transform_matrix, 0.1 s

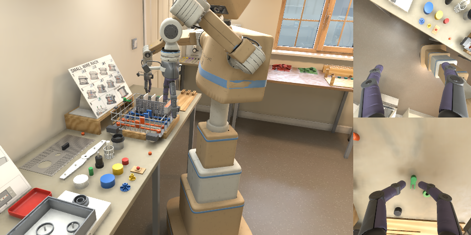R 315 -645 61, 0 1 -100, -45 -89 -1, 27, tips 0 -22 146, 0 21 146. L 370 420 397, 0 0 -100, 0 -100 0, 126, tips 0 75 146, 0 -74 147. Base. Camera 529 1186 725, -21 -88 -43, -98 22 3
right matrix: 0.893 -0.451 -0.003 0.315 -0.451 -0.893 0.010 -0.645 -0.007 -0.007 -1.000 0.061; gripper: 0.027; thumb: 0.000 -0.022 0.146; index: 0.000 0.021 0.146
left matrix: 1.000 0.000 -0.002 0.370 0.000 -1.000 0.000 0.420 -0.002 0.000 -1.000 0.397; gripper: 0.126; thumb: 0.000 0.075 0.146; index: 0.000 -0.074 0.147
base: 0.000 0.000 0.000

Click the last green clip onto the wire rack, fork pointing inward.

right matrix: 0.892 -0.452 0.002 0.315 -0.452 -0.892 0.004 -0.646 0.000 -0.005 -1.000 0.049; gripper: 0.026; thumb: 0.000 -0.021 0.146
left matrix: 1.000 0.000 -0.002 0.370 0.000 -1.000 -0.001 0.421 -0.002 0.001 -1.000 0.397
